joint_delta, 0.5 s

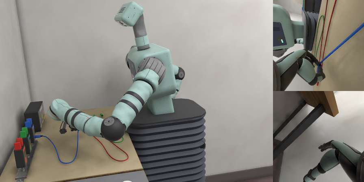R joints -55 19 -23 106 -85 -57 150, 64 -336 623, 31 -27 -91, 70 -58 42, 81, tips 13 -10 103, 18 89 104, 3 90 105. L joints 47 45 -39 101 139 -101 -93, 411 88 844, 18 -58 -79, 95 31 -1, 2, tips 15 -28 90, 15 -49 92, 6 -36 55. Torso joints 205. Base. Camera 345 1390 1358, -17 -95 -26, -98 19 -5

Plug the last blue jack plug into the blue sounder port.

Rt500500500i500500500m500500500 L537451510523320662674499t501492496i502509495m500499498
